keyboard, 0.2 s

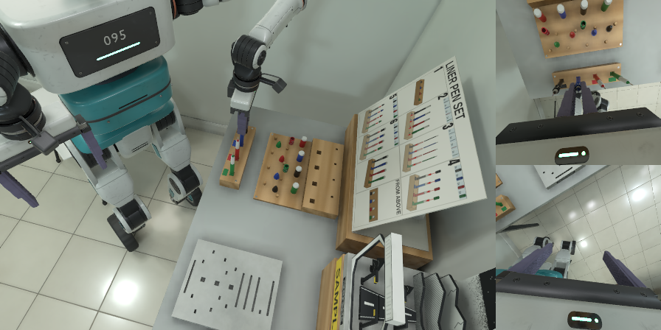R -318 555 319, 0 100 0, -75 0 -66, 128. L 36 698 598, 0 100 0, -24 0 -97, 14. Base. Camera 817, 6 83 56, 100 -7 0

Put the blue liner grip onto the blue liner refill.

L> f1 z10
